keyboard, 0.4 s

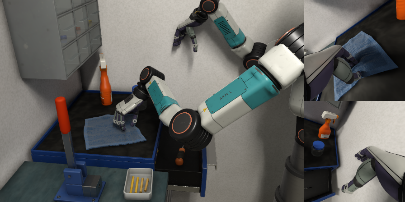R 135 351 1213, 0 100 0, -68 0 73, 93, tips 15 -10 122, 21 103 119, 4 105 123, -13 105 119, -28 101 98. L -112 598 981, 0 100 0, 97 0 24, 27, tips 15 -25 122, 21 -66 123, 4 -68 123, -12 -63 120, -28 -65 108. Camera 765, -1 45 89, 100 2 0

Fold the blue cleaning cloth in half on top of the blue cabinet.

L> x14 thumb 0 -5 0 index 0 5 -1 middle 0 6 0 ring 0 8 0 little 0 5 0
